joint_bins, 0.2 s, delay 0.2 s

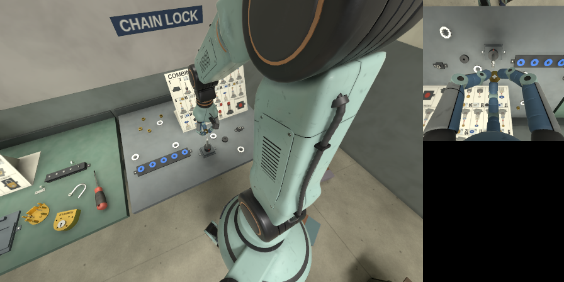R joints 19 2 125 3 47 -61, 327 -115 179, -1 0 -100, 77 64 -1, 15, tips 0 -13 146, 14 9 146, -14 8 146. Torso joints 282. Base. Camera 23 159 672, 41 -41 -82, -71 -71 0

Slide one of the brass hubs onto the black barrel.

128 133 133 129 119 118 0 128 128 128 128 128 128 128 128 128 128 128 128 128
